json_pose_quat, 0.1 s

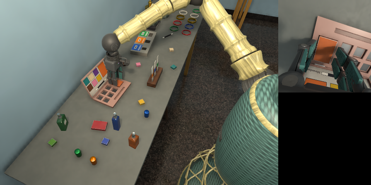R 763 -196 43, 0 0 -100, 16 99 0, 50. Camera 395 515 795, 21 -64 -74, -95 -31 0
{"arm": {"position": [0.763, -0.196, 0.043], "rotation": [0.000, 0.079, 0.997, -0.002], "gripper": 0.050}}

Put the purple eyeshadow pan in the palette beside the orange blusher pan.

{"arm": {"position": [0.763, -0.206, 0.067], "rotation": [0.000, 0.026, 1.000, -0.002], "gripper": 0.034}}
